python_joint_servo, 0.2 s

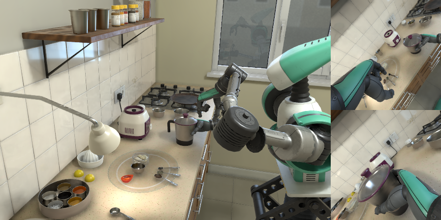R joints -18 25 23 121 73 -27 41, 487 -316 909, 62 75 -21, 77 -64 0, 95, tips 15 -4 125, 21 108 121, 4 105 125, -13 103 121, -27 100 105. L joints 116 32 -75 123 82 -88 68, 379 -29 1111, 0 0 -100, -90 43 0, 32, tips 15 -15 125, 15 -79 126, 6 -43 74, -10 -40 66, -21 -39 60. Torso joints 227. Camera 371 1099 1558, 15 -92 -36, -99 -17 2
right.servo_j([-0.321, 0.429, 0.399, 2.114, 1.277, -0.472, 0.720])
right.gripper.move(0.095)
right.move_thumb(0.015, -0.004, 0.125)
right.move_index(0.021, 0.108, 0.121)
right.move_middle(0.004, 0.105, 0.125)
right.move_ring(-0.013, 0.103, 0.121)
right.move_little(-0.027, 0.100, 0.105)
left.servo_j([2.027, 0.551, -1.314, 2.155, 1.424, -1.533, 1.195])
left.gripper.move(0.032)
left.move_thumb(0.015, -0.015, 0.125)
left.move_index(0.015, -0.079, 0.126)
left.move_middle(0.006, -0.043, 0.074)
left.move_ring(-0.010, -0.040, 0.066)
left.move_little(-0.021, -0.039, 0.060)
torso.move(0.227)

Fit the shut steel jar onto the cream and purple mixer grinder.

right.servo_j([-0.314, 0.422, 0.424, 2.154, 1.202, -0.512, 0.812])
right.gripper.move(0.080)
right.move_thumb(0.016, 0.033, 0.126)
right.move_index(0.021, 0.090, 0.126)
right.move_middle(0.004, 0.085, 0.125)
right.move_ring(-0.012, 0.098, 0.122)
right.move_little(-0.028, 0.100, 0.105)
left.servo_j([2.028, 0.553, -1.313, 2.158, 1.425, -1.533, 1.197])
left.move_middle(0.006, -0.044, 0.074)
left.move_little(-0.021, -0.039, 0.059)
